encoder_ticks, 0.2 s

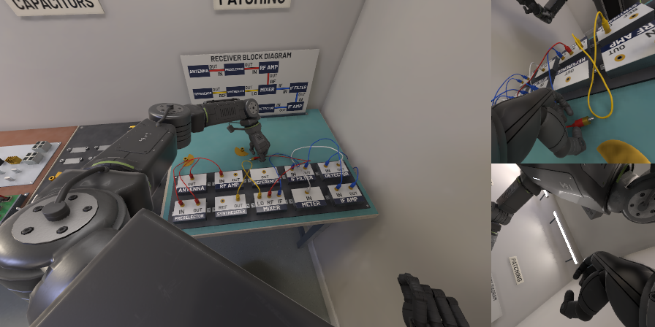R joints -51 11 17 136 158 -59 -153, 277 -187 1086, 91 42 8, -24 35 91, 12, tips 14 22 90, 14 57 91, 5 36 63, -8 34 55, -18 33 50. L joints 70 34 -91 53 118 -76 -104, 548 218 864, 3 6 -100, 39 92 7, 13, tips 14 -22 90, 14 -57 92, 5 -37 63, -8 -33 55, -18 -33 50. Torso joints 780. Base. Head 29 53. Camera 117 36 1442, 53 29 -80, 48 -88 0
1471,2172,2242,3599,3841,1380,304,12,14,22,90,14,57,91,5,36,63,-8,34,55,-18,33,50,2844,2434,1018,2647,3389,1188,870,13,14,-22,90,14,-57,92,5,-37,63,-8,-33,55,-18,-33,50,780,0,0,2048,2373,2652

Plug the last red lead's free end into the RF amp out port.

1470,2172,2242,3599,3841,1379,304,12,14,21,91,14,57,91,5,36,63,-8,34,55,-18,33,49,2832,2420,1020,2620,3386,1187,846,13,14,-22,90,15,-57,92,5,-37,63,-8,-33,55,-18,-33,50,780,0,0,2048,2373,2652
